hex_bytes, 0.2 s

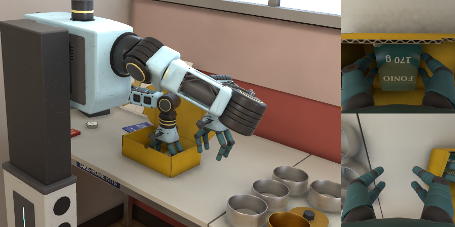R 170 606 1315, 0 100 0, -74 0 67, 58, tips 19 -37 131, 19 37 131, -19 37 131, -19 -37 131. L 22 720 1466, 0 100 1, -74 0 67, 94, tips 19 55 131, 19 -55 131, -19 -55 131, -19 55 131. Base. Camera 1520, 2 35 94, 100 -6 0

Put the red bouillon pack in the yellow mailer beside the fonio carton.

8008008008008008007AD8008008008008008008008008008008008008038087A280080080027C800800800800800800800800800800800800800800800
